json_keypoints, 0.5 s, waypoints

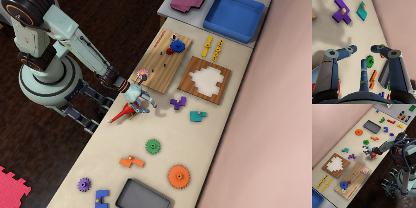R 509 67 125, 80 6 -60, 36 -85 39, 39, tips 0 -28 146, 24 14 146, -23 14 146. Base. Camera 683 -237 982, -17 35 -92, 88 47 2
{"arm": {"points": [413.4, 60.1, 197.2, 498.5, 91.8, 113.4, 519.5, 41.6, 136.5], "thumb": [0.0, -28.0, 146.4], "index": [23.6, 13.7, 146.4], "middle": [-23.5, 13.9, 146.0]}, "base": [0.0, 0.0, 0.000]}

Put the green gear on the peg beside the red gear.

{"arm": {"points": [446.3, -59.2, 158.2, 536.6, -45.0, 75.1, 547.7, -97.4, 98.9], "thumb": [0.0, -28.0, 146.5], "index": [23.9, 13.5, 145.9], "middle": [-23.4, 13.7, 146.1]}, "base": [0.0, -0.1, 0.000]}
